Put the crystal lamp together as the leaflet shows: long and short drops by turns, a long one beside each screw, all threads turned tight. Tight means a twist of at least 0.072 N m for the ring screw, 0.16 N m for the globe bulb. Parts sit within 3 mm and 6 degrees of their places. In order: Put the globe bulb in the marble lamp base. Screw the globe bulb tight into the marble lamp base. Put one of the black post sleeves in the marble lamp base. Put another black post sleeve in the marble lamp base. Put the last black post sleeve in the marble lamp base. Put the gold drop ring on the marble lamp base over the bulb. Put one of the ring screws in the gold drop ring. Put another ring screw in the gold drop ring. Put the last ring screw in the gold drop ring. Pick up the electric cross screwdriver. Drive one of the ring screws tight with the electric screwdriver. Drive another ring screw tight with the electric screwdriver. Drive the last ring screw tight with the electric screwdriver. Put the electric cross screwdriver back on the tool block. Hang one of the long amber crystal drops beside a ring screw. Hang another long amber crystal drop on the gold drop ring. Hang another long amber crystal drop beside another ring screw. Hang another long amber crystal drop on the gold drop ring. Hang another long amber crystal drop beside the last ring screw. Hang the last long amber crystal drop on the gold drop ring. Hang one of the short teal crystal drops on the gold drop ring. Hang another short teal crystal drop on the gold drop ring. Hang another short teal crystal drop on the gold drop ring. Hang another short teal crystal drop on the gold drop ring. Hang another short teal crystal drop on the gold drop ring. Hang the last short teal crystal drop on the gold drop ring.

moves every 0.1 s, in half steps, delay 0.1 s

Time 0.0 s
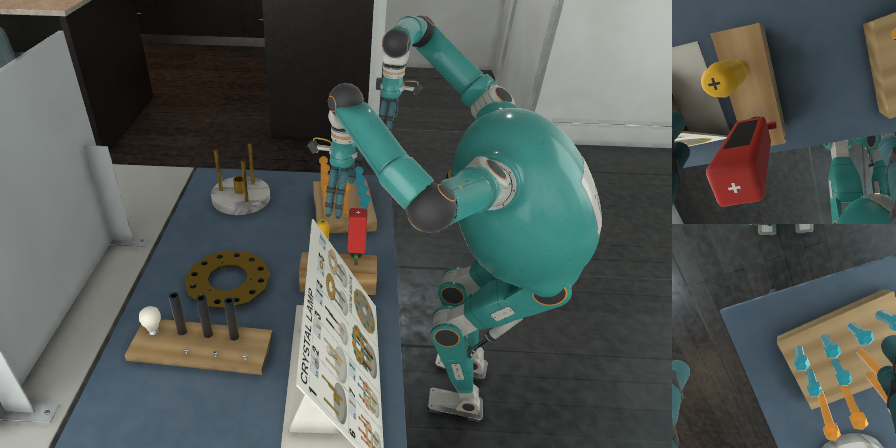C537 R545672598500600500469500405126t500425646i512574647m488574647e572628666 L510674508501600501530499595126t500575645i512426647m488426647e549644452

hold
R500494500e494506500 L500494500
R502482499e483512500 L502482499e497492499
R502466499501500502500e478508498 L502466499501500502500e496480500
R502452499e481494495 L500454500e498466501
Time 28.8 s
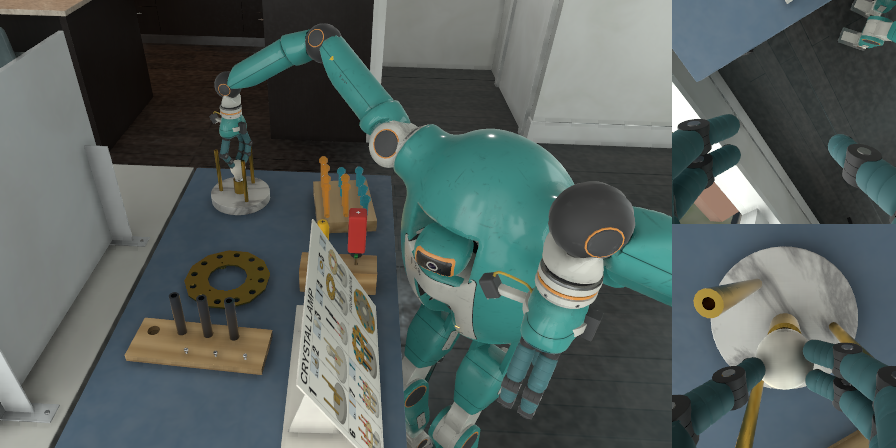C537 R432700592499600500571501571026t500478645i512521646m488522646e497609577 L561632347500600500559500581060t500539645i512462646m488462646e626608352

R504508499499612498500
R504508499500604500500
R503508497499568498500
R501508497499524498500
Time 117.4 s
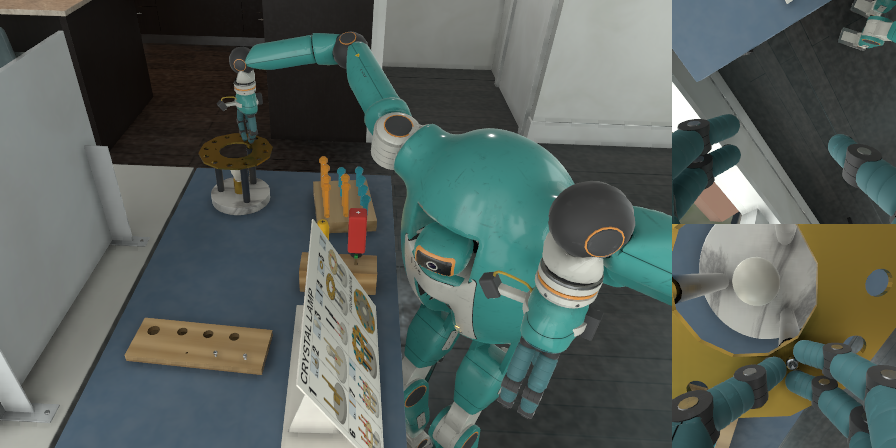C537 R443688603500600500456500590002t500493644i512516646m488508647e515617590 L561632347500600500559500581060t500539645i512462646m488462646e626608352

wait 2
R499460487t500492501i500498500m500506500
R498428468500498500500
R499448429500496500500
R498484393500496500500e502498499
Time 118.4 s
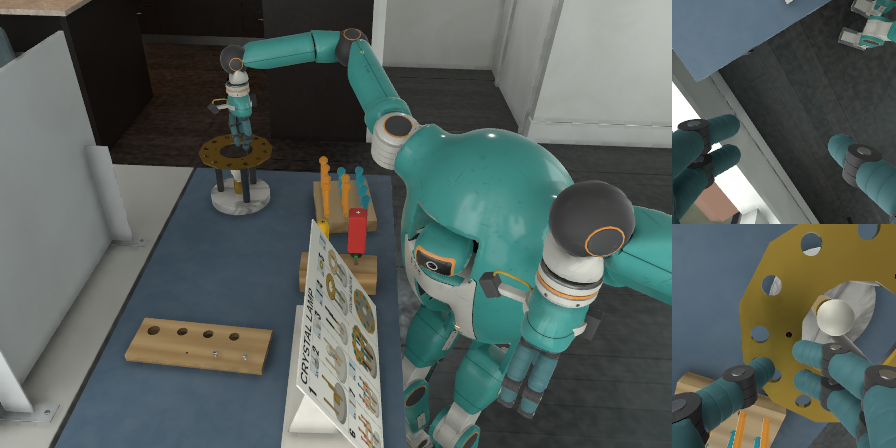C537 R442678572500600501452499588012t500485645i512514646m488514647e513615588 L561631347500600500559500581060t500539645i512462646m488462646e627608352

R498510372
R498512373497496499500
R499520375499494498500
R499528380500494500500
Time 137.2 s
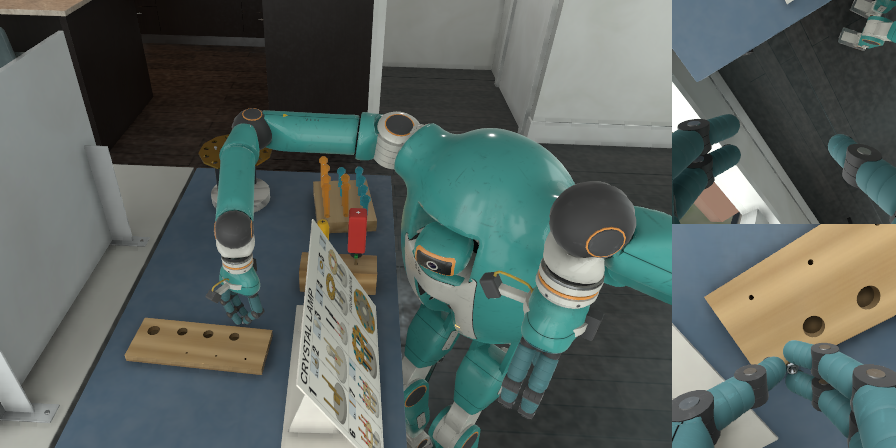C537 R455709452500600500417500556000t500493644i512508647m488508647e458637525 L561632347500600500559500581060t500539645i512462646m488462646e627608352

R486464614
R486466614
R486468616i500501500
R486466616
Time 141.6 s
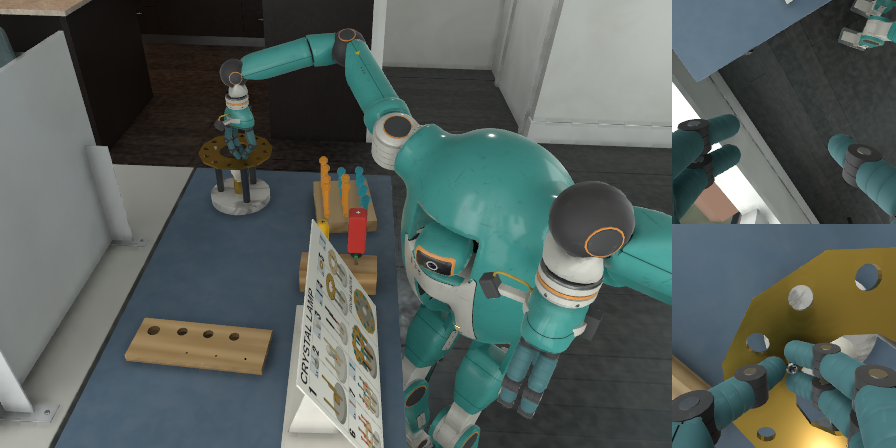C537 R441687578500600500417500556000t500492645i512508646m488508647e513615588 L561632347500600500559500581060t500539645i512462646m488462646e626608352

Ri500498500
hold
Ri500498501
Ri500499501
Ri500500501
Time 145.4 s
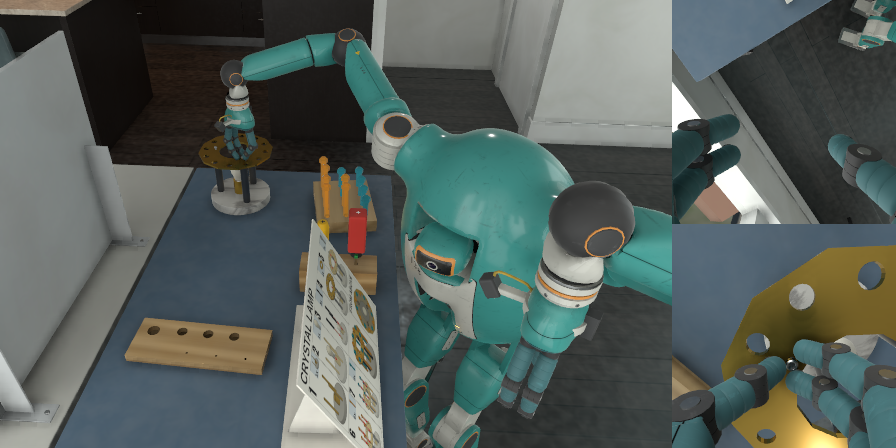C537 R441687578500600500417500556002t500493645i512515647m488508647e513615588 L561632347500600500559500581060t500539645i512462646m488462646e626608352

R507424475500490500500t500480501i500511500m500519499
R522430442500478500500t500474501i500519500m500524500
R533456407500466500500t500477500i500521500m500524500e508502503
R540472391499458498500m500515500e501506502
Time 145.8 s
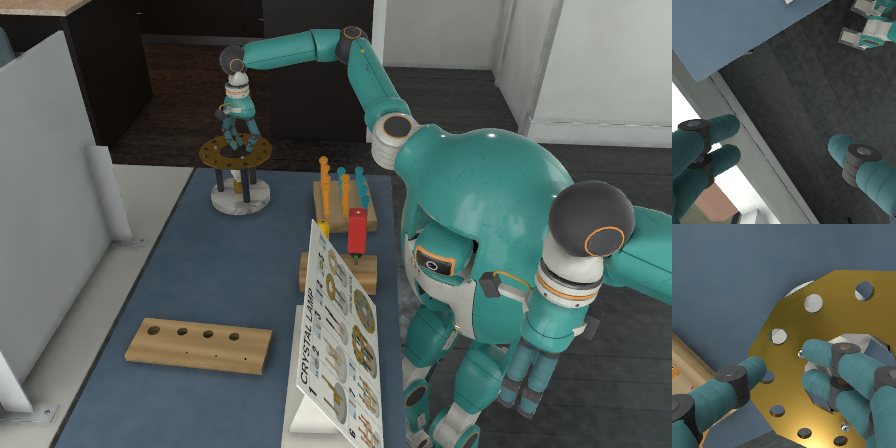C537 R444675569500600500411500546039t500471646i512527647m488527647e516614589 L561632347500600500559500581060t500539645i512462646m488462646e626608352

R542476390499456498500e491504499
R545478391499456498500m500503500e483504496
R545478393499458498500e475504493
R546480391499458498500e463506489
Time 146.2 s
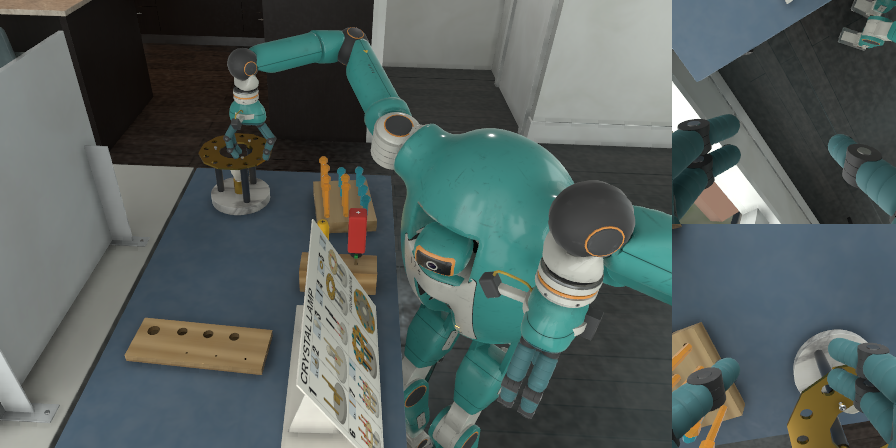C537 R454669545500600501401500514061t500460646i512538647m488538647e512615588 L561632347500600500559500581060t500539645i512462646m488462646e626608352

R547478393497458499500
R549476392497456499500
R552478393499456498500
R552478395499458498500
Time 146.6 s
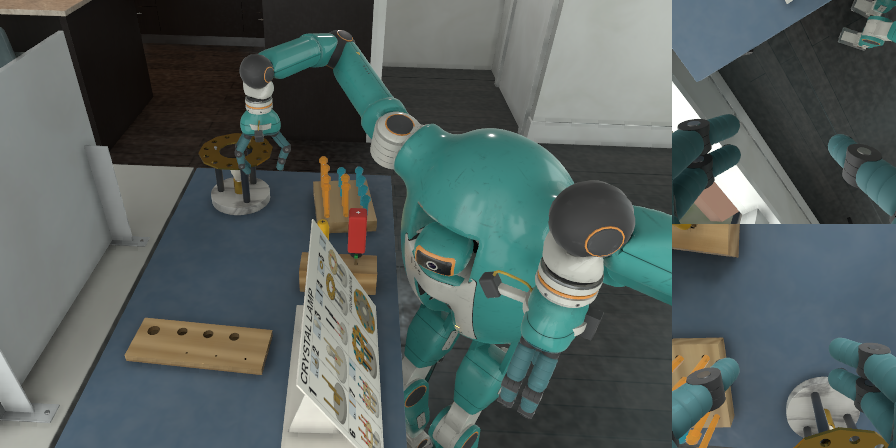C537 R464664521500600501402500481061t500460646i512539647m488539647e500616583 L561632347500600500559500581060t500539645i512462646m488462646e626608352

R553478397497458499500
R557478395497456499500
R559478394499456498500
R558480399499458498500e414500399
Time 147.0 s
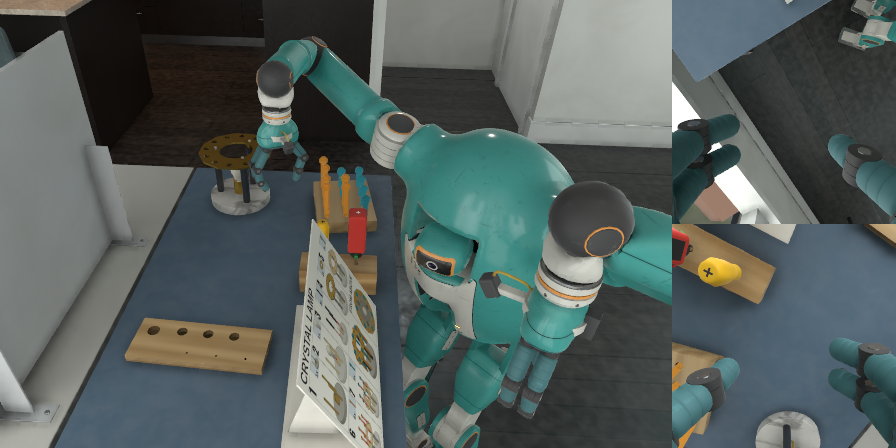C537 R477659498500600500413500450061t500460646i512539647m488539647e481617567 L561632347500600500559500581060t500539645i512462646m488462646e626608352

R560482398499458498500e423496389
R563488399499456498500e435490377
R565496400499456498500
R565498400497456499500
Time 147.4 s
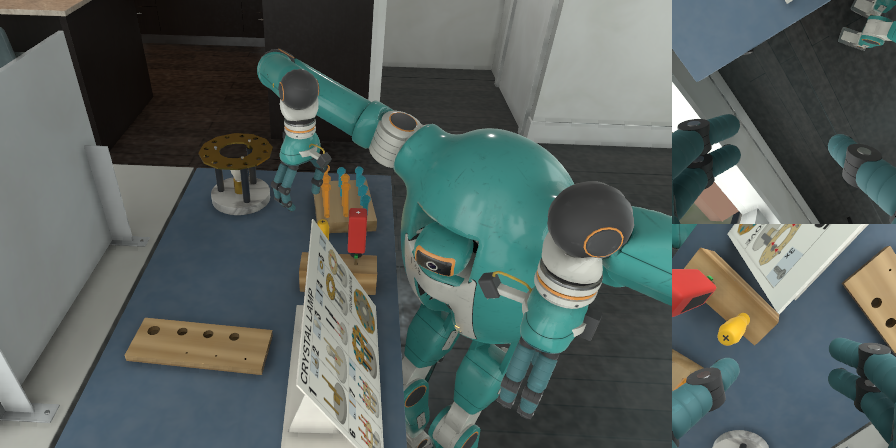C537 R490656476500600501434501425061t500460646i512539647m488539647e466615540 L561632347500600500559500581060t500539645i512462646m488462646e626608352

R567500400497456499500
R570500401500456500500
R571502404500456500500
R573506404497456499500e517494370
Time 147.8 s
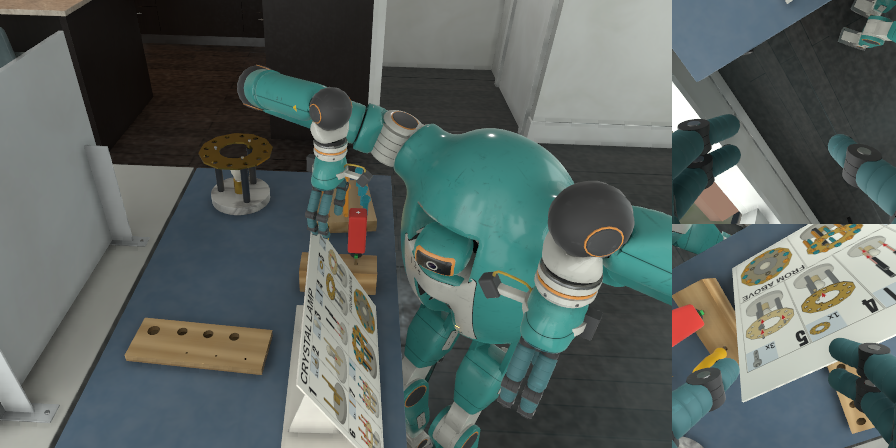C537 R505656454500600501463501407061t500460646i512539647m488539647e463614509 L561632347500600500559500581060t500539645i512462646m488462646e626608352

R574510405497456499500
R573516408499458498500
R574524410499458498500
R576528411497458499500
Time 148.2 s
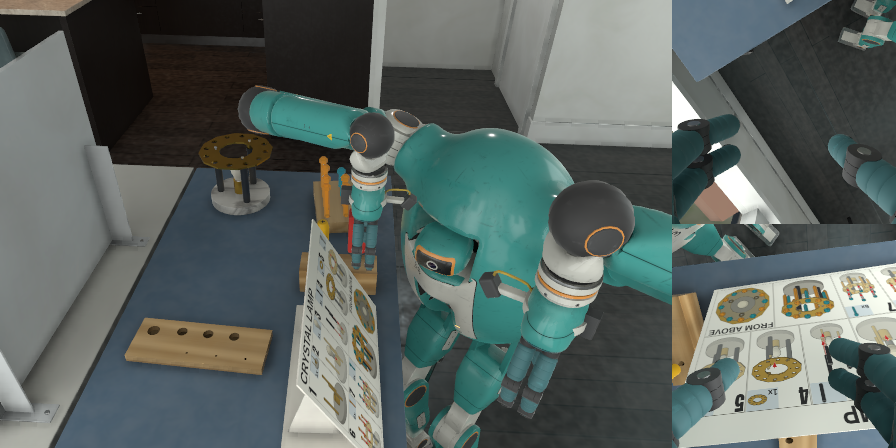C537 R521659433500600501495501400061t500460646i512539647m488539647e471615482 L561632347500600500559500581060t500539645i512462646m488462646e626608352

R574526416498458501500
R563522427498464501500
R552518442497472499500
R528510469497484499500
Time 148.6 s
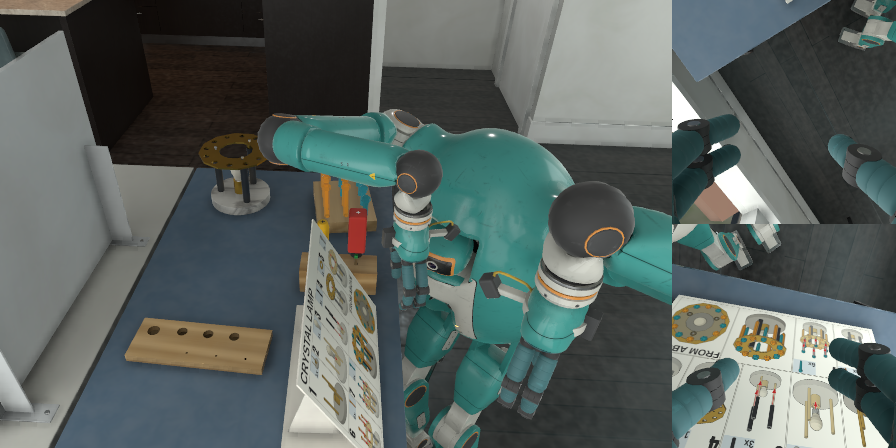C537 R536664416500600501524501403061t500460646i512539647m488539647e483619463 L561632347500600500559500581060t500539645i512462646m488462646e627608352

R507504491
hold
R498500501
hold
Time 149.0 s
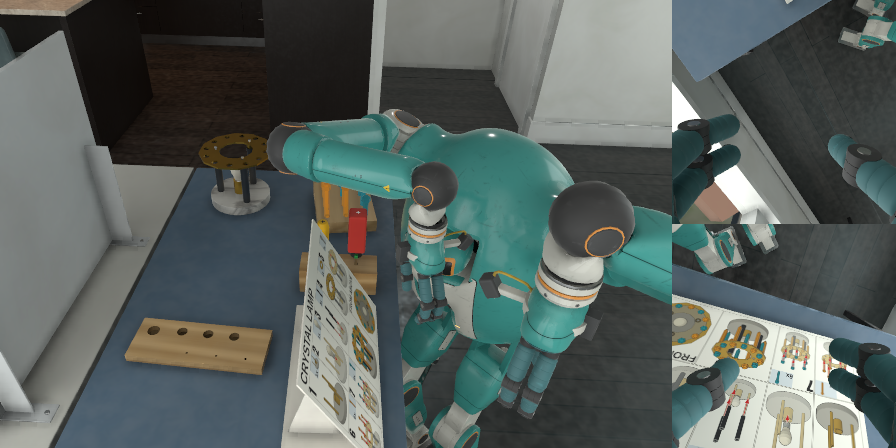C537 R538665414500600500529500404061t500460646i512539647m488539647e483619462 L561632347500600500559500581060t500539645i512462646m488462646e627608352

B498497497
B496492493
B493487488
B490482482
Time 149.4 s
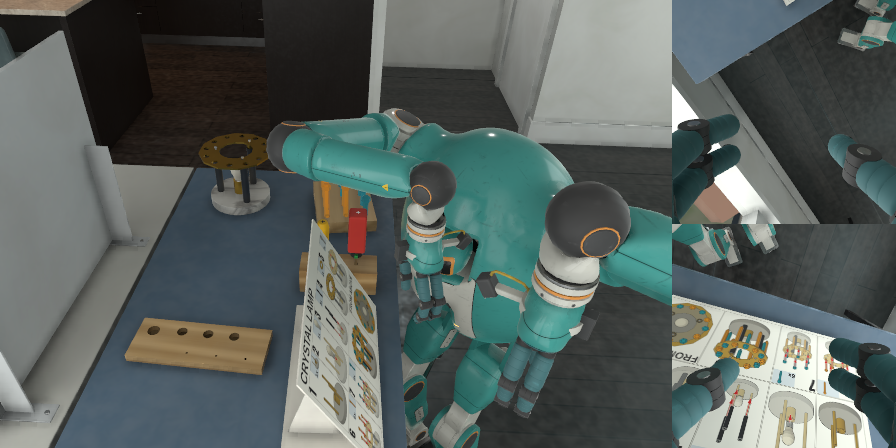C537 R537665416500600500527500404061t500460646i512539647m488539647e483619468 L559632349500600500560500580060t500539645i512462646m488462646e624608355

B488478478
B486474475
B484471471
B482468468
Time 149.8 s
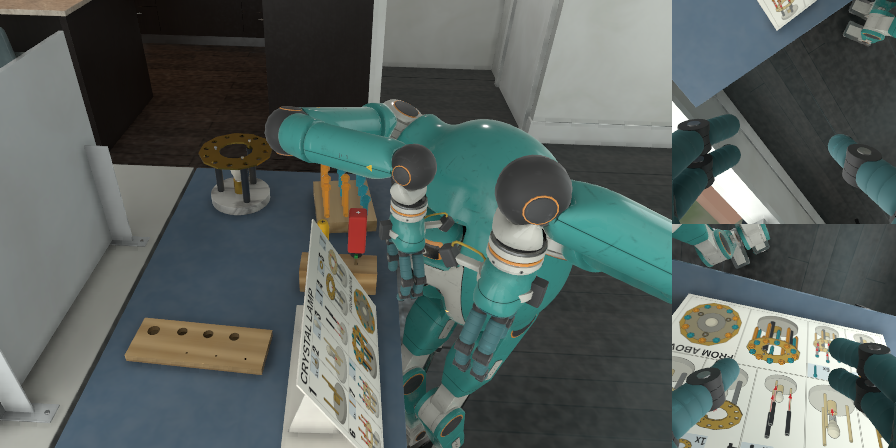C537 R531665431500600500520500402061t500460646i512539647m488539647e480619488 L548632363500600500565500576060t500539645i512462646m488462646e612608365

B481466466
B480465466
B480465465
B480465465
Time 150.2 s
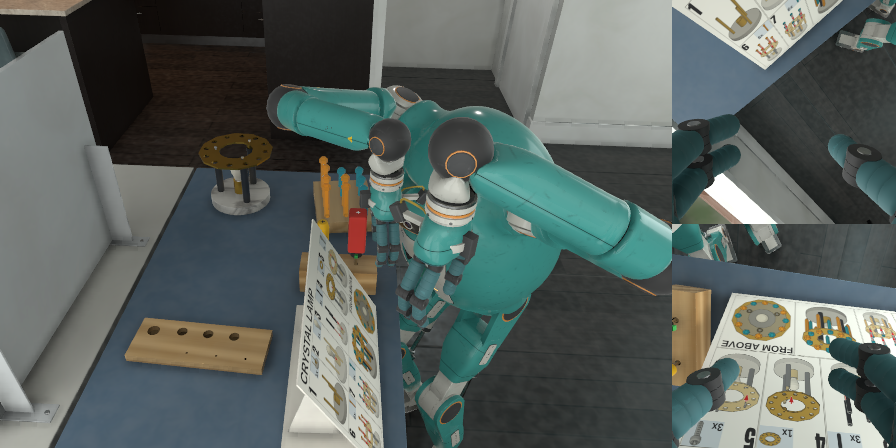C537 R524665455500600500510500400061t500460646i512539647m488539647e480619517 L534632385500600500573500568060t500539645i512462646m488462646e598608380

B481466466
B481468467
B483470470
B485473473
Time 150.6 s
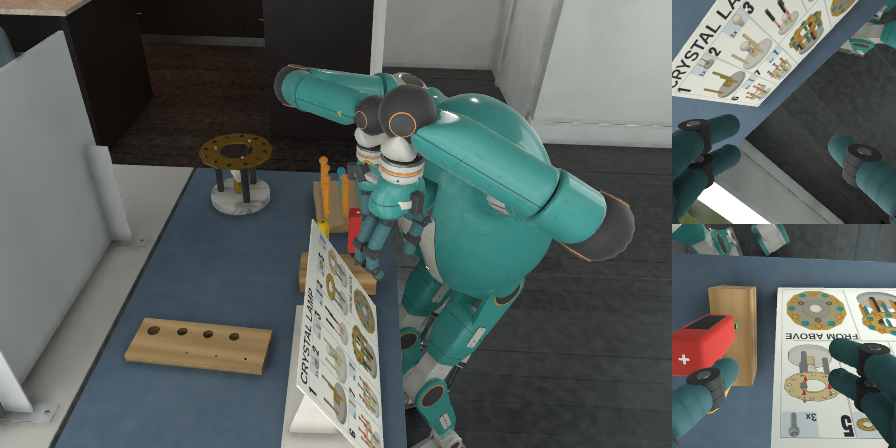C537 R520665478500600500499500400061t500460646i512539647m488539647e482619544 L523632408500600500580500560060t500539645i512462646m488462646e586608395

B488477477
B490482482
B492487487
B495491491
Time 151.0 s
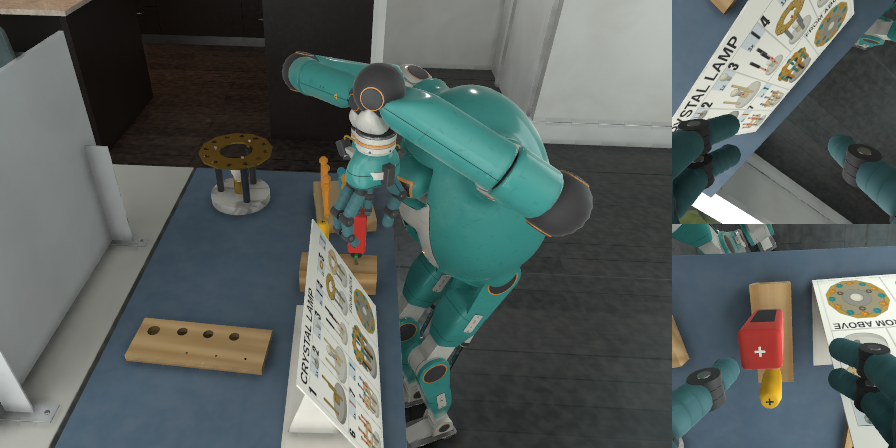C537 R519665493500600500493500400061t500460646i512539647m488539647e485619559 L517631423500600500583500555060t500539645i512462646m488462646e580608405

hold
hold
hold
hold
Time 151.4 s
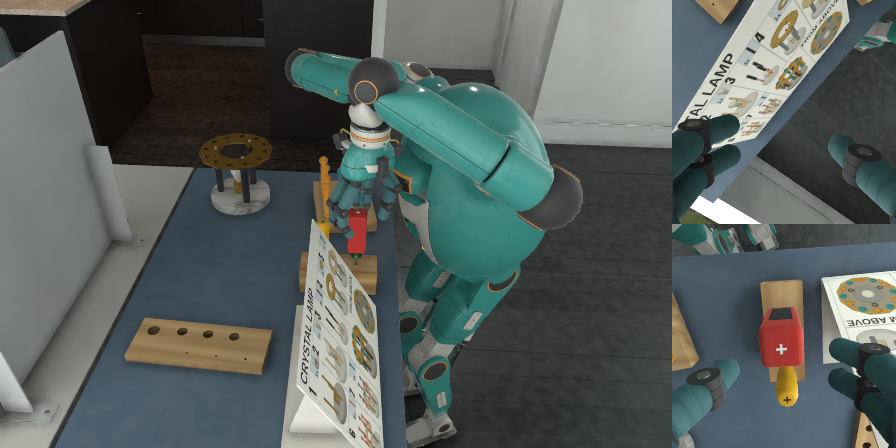C537 R518665495500600500492500400061t500460646i512539647m488539647e485619561 L516632425500600500584500554060t500539645i512462646m488462646e579608406

hold
hold
R500500500
hold
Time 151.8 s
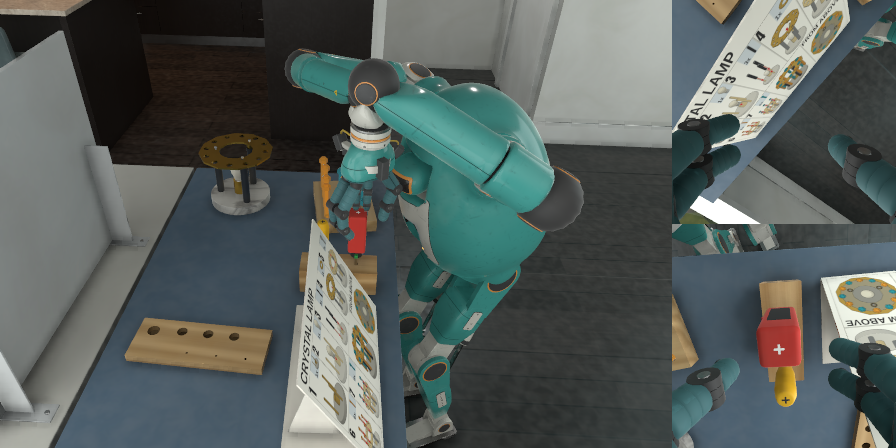C537 R519665495500600500492500400061t500460646i512539647m488539647e485619561 L516632425500600500584500554060t500539645i512462646m488462646e579608406

hold
hold
R503504497500498500500
R504510494500496500500
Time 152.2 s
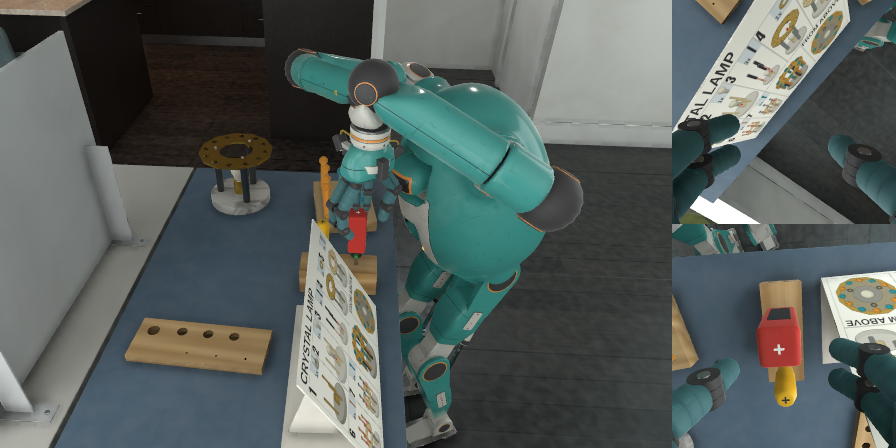C537 R519665495500600500492500400061t500460646i512539647m488539647e485619560 L516632425500600500584500554060t500539645i512462646m488462646e579608406

R502508495
hold
hold
hold
R493526509
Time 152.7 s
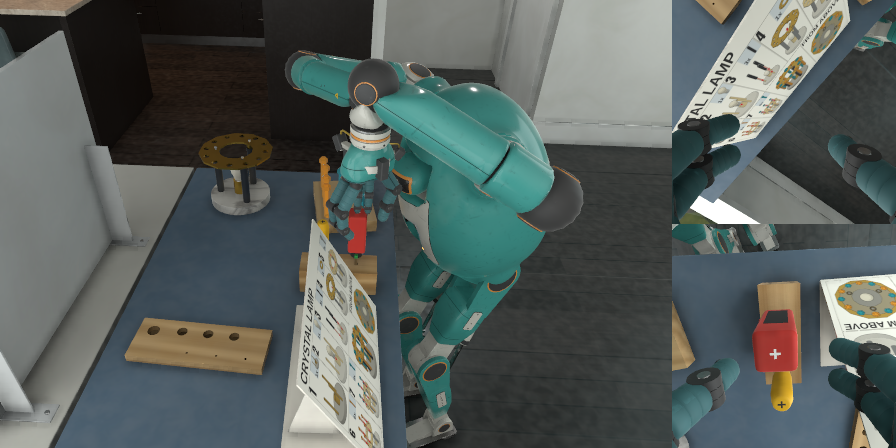C537 R519666494500600500494500400061t500460646i512539647m488539647e486620560 L516632425500600500584500554060t500539645i512462646m488462646e579608406

R488552518500502500500
R489568515
R494576507
R499578503
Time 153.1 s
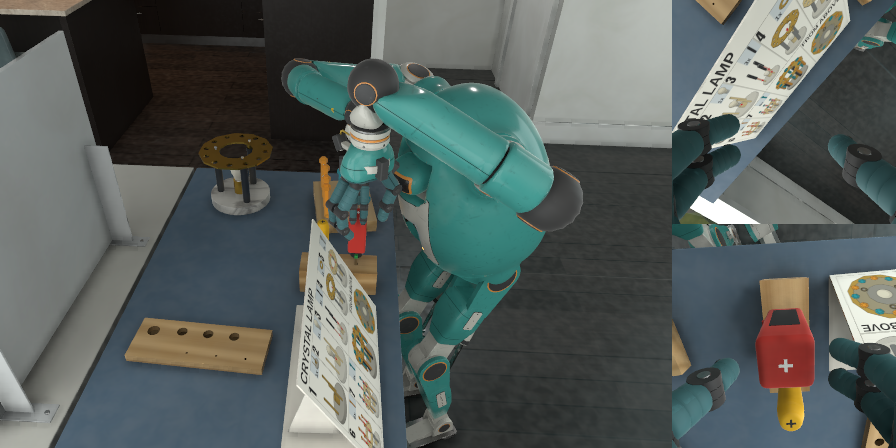C537 R517680497500600500493500400061t500460646i512539647m488539647e482628562 L516632425500600500584500554060t500539645i512462646m488462646e579608406

R501576502
R500562500
R500546500
R502524499
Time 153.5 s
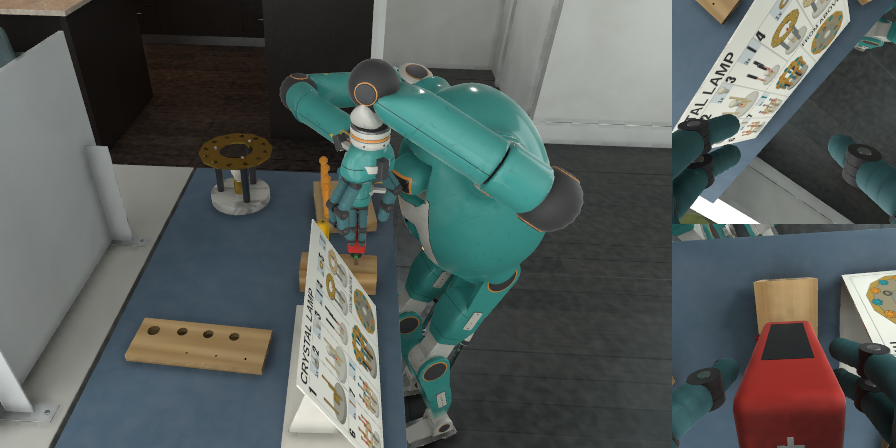C537 R517694497500600500493500400061t500460646i512539647m488539647e481636562 L516632425500600500584500554060t500539645i512462646m488462646e579608406

hold
R500500500
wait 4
R499500498
hold
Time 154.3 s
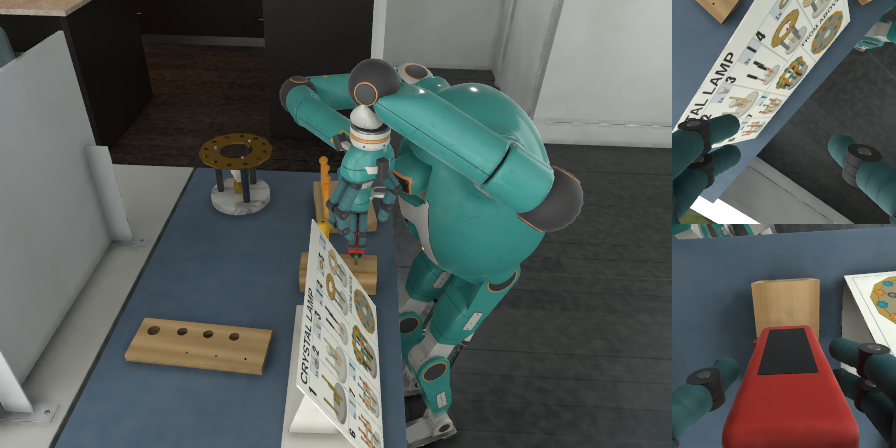C537 R517695497500600500493500400061t500460646i512539647m488539647e481637562 L516632425500600500584500554060t500539645i512462646m488462646e579608406

hold
hold
Rt500505500i500495500m500495500
hold
Rt500505500i500495500m500495500
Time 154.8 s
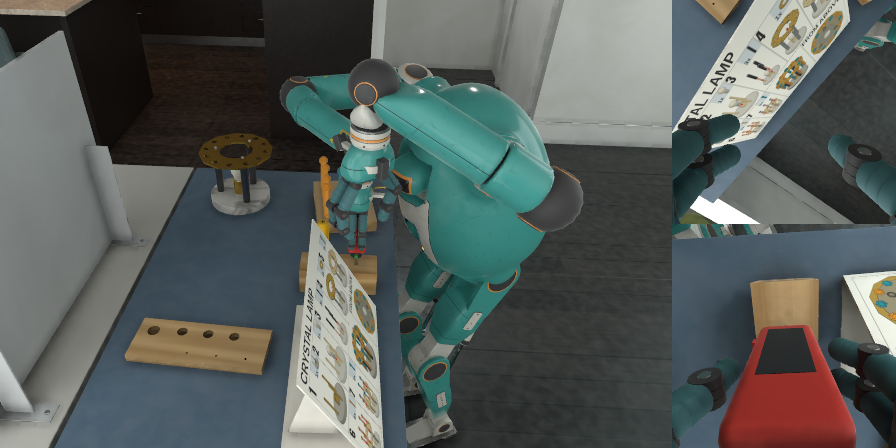C537 R517695497500600500493500400055t500463646i512536647m488536647e481637562 L516632425500600500584500554060t500539645i512462646m488462646e579608406

Rt500505500i500495500m500495500
Rt500506500i500494500m500495500
Rt500506500i500494500m500495500
Rt500506500i500494500m500495500
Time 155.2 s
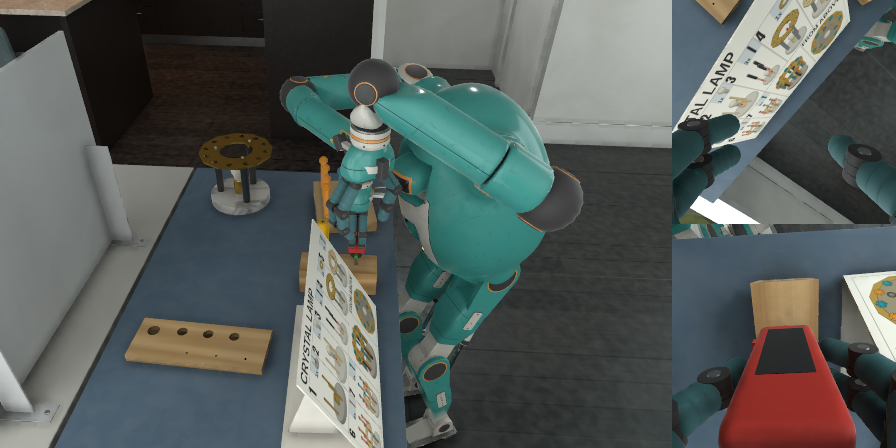C537 R517695497500600500493500400044t500470646i512530647m488530647e481637562 L516632425500600500584500554060t500539645i512462646m488462646e579608406

Rt500506500i500499500m500495500
Rt500503500m500495500
Rt500506498i500494498m500496499
Rt500517494i500485496m500487496
Rt500526489i500477493m500480493
Rt500528488i500477493m500478493
R500498500i500477492m500478493
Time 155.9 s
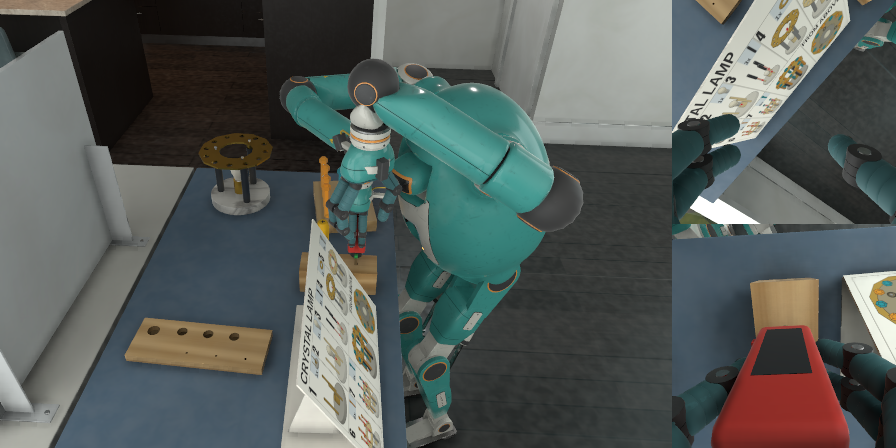C537 R517695497500600500493500400036t500474645i512527646m488527646e481637562 L516632425500600500584500554060t500539645i512462646m488462646e579608406

R500474500
R498432501
R496396501e507434506
R493380505
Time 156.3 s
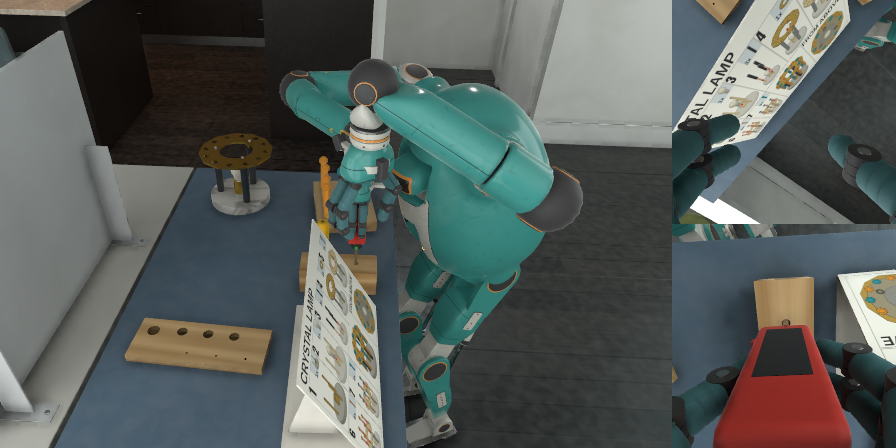C537 R517682497500600500493500400036t500474645i512527646m488527646e482629563 L516632425500600500584500554060t500539645i512462646m488462646e579608406

R478384520
R455404544
R433432564
R419458578e488470600
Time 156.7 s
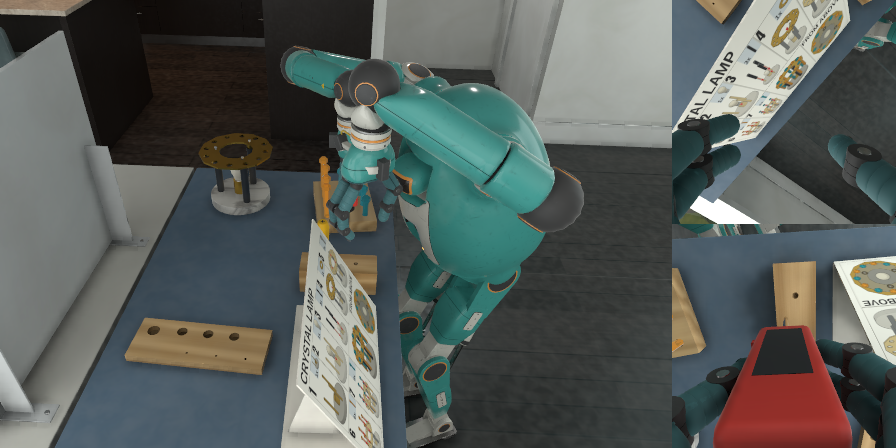C537 R508661506500600500493500400036t500474645i512527646m488527646e481619573 L516632425500600500584500554060t500539645i512462646m488462646e579608406

R412472585e493474606
R412474585e497490600
R412476585e505488597
R412474585e513482590
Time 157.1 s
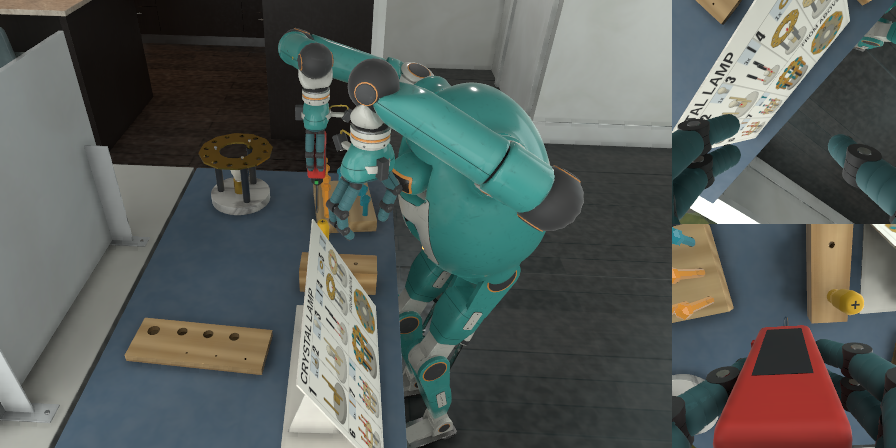C537 R488655525501600500493500400036t500474645i512527646m488527646e480615597 L516632425500600500584500554060t500539645i512462646m488462646e579608406

R413476585e513494581
R412474585e518490572
R412474585e522486565
R413474585e519492553
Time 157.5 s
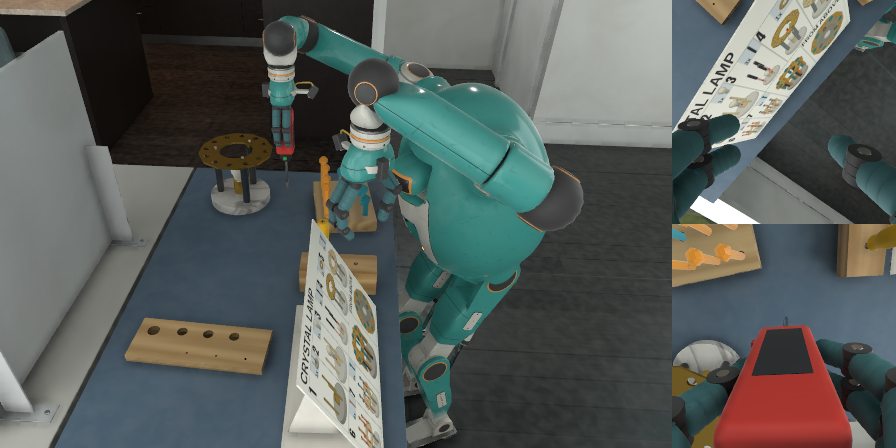C537 R469650544501600499493499400036t500474645i512527646m488527646e484613613 L516632425500600500584500554060t500539645i512462646m488462646e579608406

R413476585e517494543
R411476583e518488534
R412476585e513488521
R412476585e510494515
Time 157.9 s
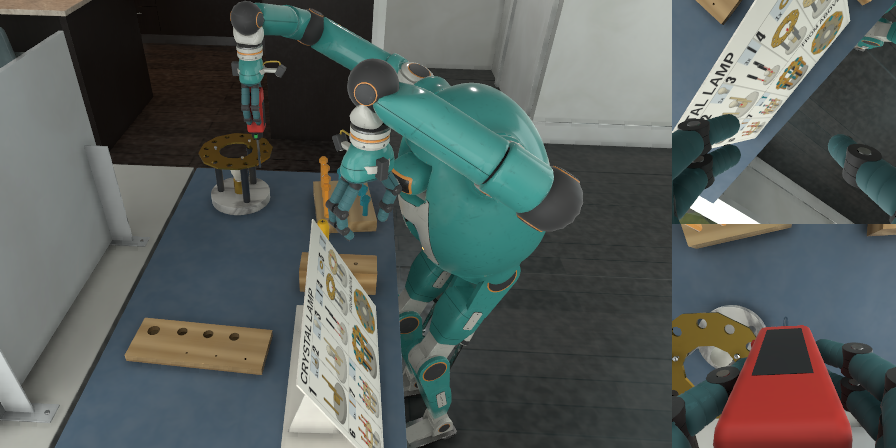C537 R450645563501600499493499400036t500474645i512527646m488527646e488612621 L516632425500600500584500554060t500539645i512462646m488462646e579608406

R412478585e508486503
R413480585503500501500e500490489
R414480582e492492475
R419482576
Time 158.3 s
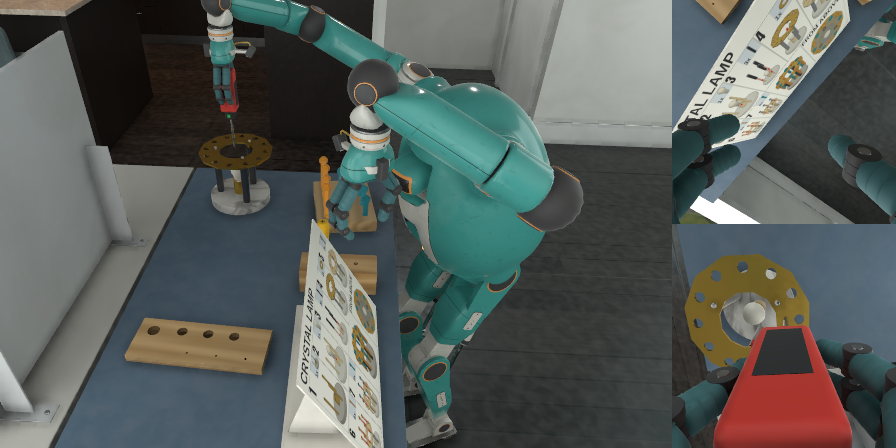C537 R431641582501600499493499400036t500474645i512527646m488527646e488610619 L516632425500600500584500554060t500539645i512462646m488462646e579608406

R429494565
R451526545
R471546525
R487530510
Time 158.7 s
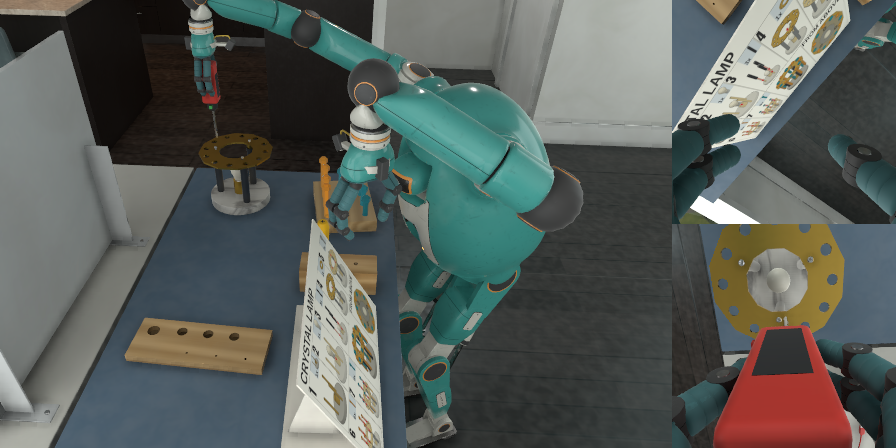C537 R419645593501600499493500400036t500474645i512527646m488527646e485613615 L516632425500600500584500554060t500539645i512462646m488462646e579608406

R496506501
hold
hold
hold
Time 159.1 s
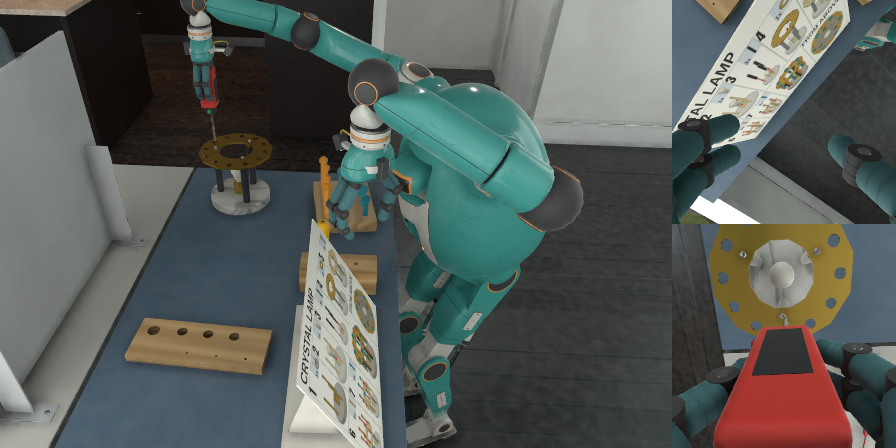C537 R419646593500600500493500400036t500474645i512527646m488527646e485613615 L516632425500600500584500554060t500539645i512462646m488462646e579608406

hold
R498510505
R497520508
R497518508
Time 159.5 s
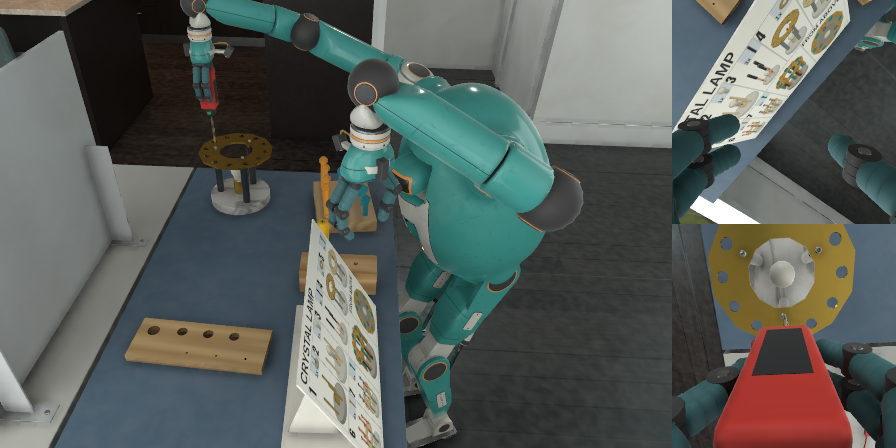C537 R418649594500600500493500400036t500474645i512527646m488527646e485614616 L516632425500600500584500554060t500539645i512462646m488462646e579608406

R499508503
R500508500
R502510499
R502510499
